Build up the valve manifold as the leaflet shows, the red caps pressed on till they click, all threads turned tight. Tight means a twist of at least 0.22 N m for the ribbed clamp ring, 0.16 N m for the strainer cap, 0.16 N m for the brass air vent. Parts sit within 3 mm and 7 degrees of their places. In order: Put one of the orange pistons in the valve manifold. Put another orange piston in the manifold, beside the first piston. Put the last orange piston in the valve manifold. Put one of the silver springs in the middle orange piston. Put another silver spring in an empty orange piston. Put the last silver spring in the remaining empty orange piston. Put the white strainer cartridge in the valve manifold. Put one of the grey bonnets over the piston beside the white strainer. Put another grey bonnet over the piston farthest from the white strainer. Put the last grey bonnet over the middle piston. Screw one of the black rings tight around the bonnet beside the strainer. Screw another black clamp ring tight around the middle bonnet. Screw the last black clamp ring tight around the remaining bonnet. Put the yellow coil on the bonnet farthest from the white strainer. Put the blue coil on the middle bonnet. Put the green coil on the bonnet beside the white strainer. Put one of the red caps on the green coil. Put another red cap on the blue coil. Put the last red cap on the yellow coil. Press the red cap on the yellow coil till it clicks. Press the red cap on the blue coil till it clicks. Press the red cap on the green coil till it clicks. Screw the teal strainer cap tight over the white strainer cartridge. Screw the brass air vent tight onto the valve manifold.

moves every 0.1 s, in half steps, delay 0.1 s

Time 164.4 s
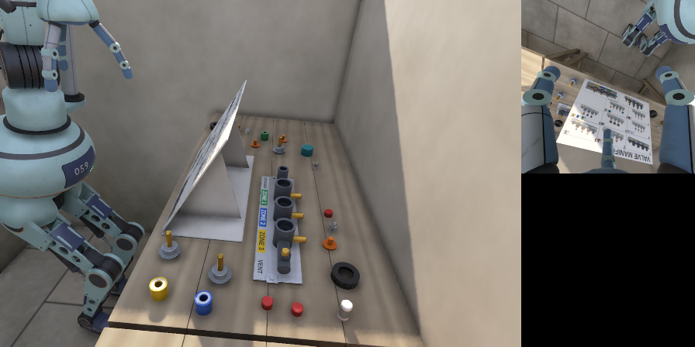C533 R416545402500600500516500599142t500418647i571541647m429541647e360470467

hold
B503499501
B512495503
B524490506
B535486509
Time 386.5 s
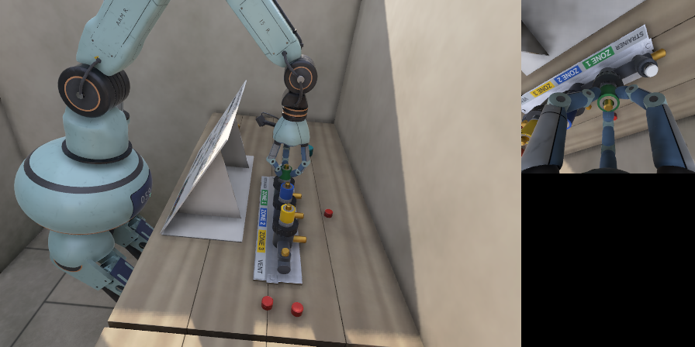C533 R527606422500600500587500549026t500479646i519510646m483511646e460486429

R500496500t500496500i504502500m497502500
R502484499t500494500i505503500m495503500
R506470498500502500500t500494500i504503500m495503500
R517466493t500497500
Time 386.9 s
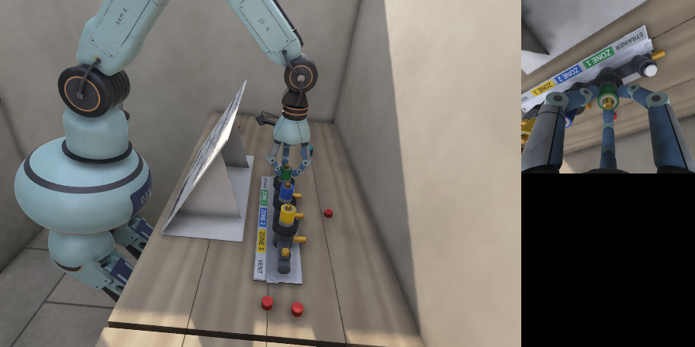C533 R527604422500600500587500550033t500475646i522512646m480512646e460486429

R527472487t500499500
R544486480
R555502476
R561522475
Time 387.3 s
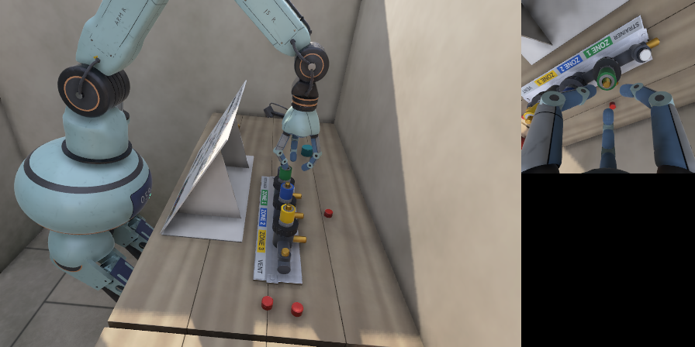C533 R532598419500600500587500549041t500472646i525514646m476514646e461486428

R563540475
R564554472
R562562473
R557564475
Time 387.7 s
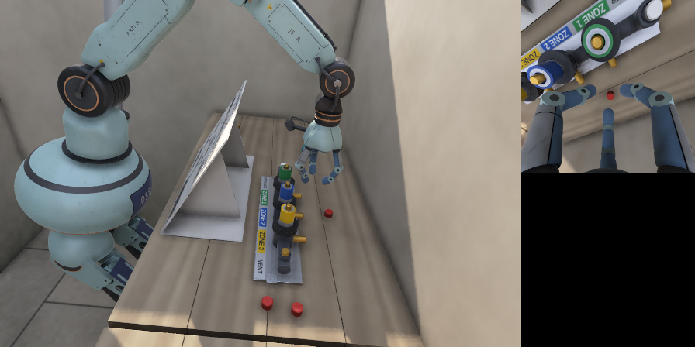C533 R546606414500600500587500549041t500472646i525514646m476515646e473497425

R548564481
R535556486
R520546492
R509526496
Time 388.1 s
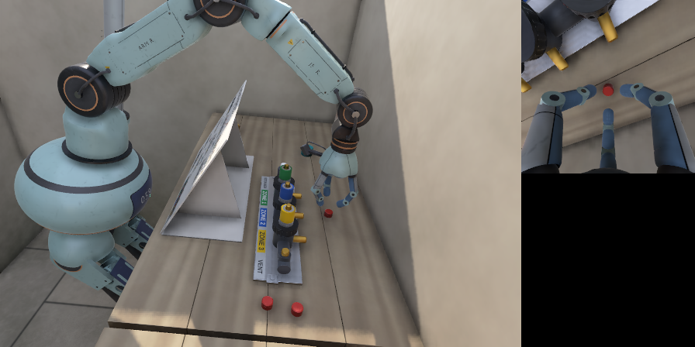C533 R556619409500600500587500549041t500472646i525514646m476515646e484510422

hold
hold
hold
hold
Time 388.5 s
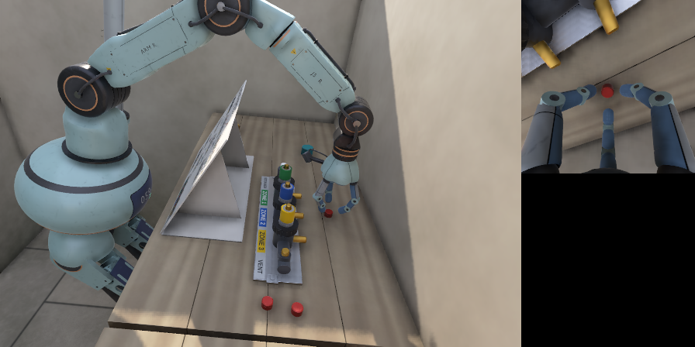C533 R558622409500600500587500549041t500472646i525514646m476515646e485513421

R500510500
R499522498
R499526498
R500520500
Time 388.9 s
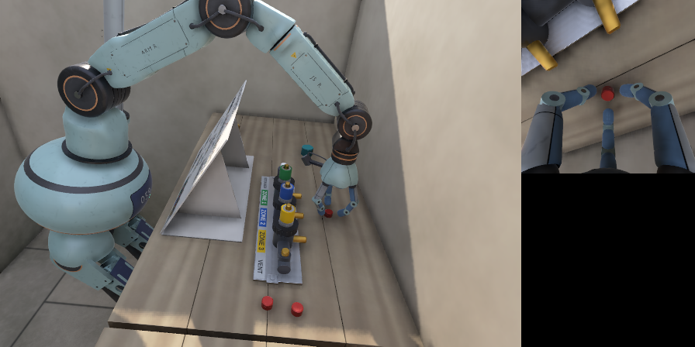C533 R557626408500600500587500549041t500472646i525514646m476515646e486514421

hold
R500504500
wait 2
Rt500505500i495498500m504497500
Rt500511500i490495500m509494500
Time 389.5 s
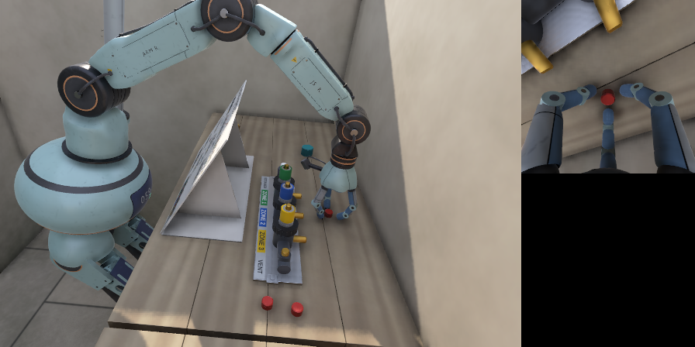C533 R558628408500600500587500549041t500472646i525514646m476515646e487515421

Rt500511500i490495500
Rt500502500i496498500m504498500
Rt500504499i495497498m505497499
Rt500503500i497498500m503498500
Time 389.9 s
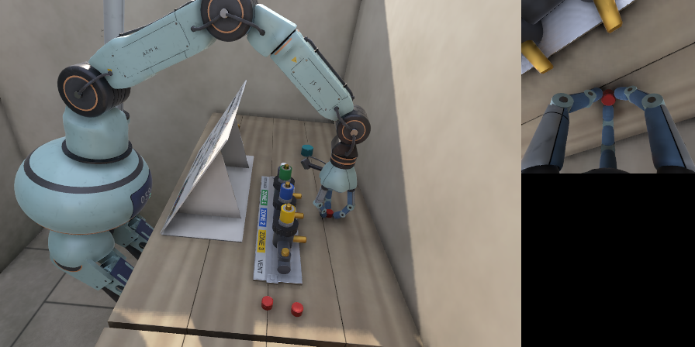C533 R557628408500600500587500549022t500482646i516510646m483510646e487515421

Rt500504499i496498499m503498499
Rt500506497i492495496m507496496
Rt500509495i487492492m512493493
hold
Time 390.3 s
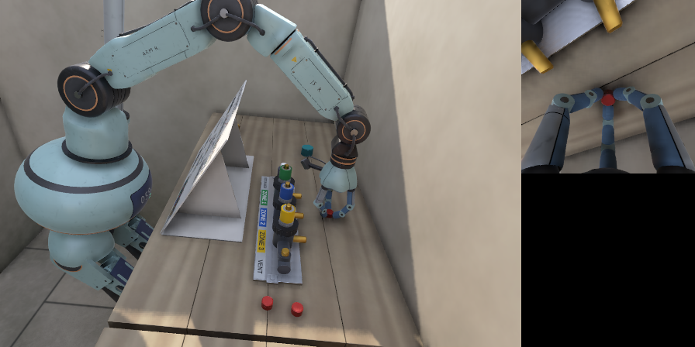C533 R557628408500600500587500549019t500483646i515509646m485509646e487515421

R498498501i488494494
R494482502i489494494
R488464507
R473446513
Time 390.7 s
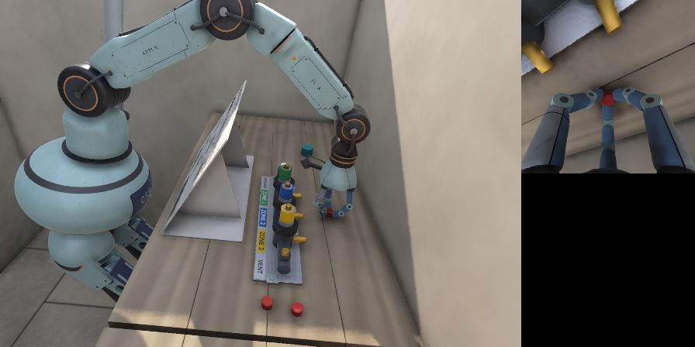C533 R557626409500600500587500549017t500484645i514508645m485508645e486514421

R462438518
R453432521
R445430524
R442430523
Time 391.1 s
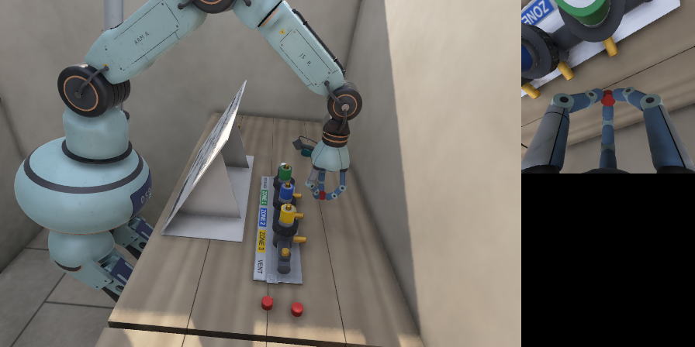C533 R549613412501600500587499549017t500484645i514508645m485508645e477502424

R442434523
R442442523
R443454525
R449470523
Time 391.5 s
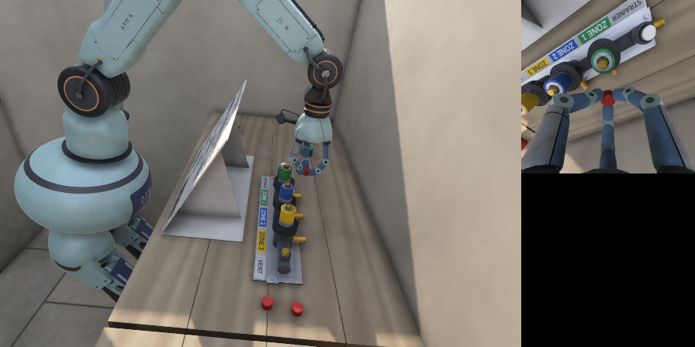C533 R537599417501600500587499549017t500484645i514508645m485508645e464489427

R456486520
R468500513
R481506507
R493506503
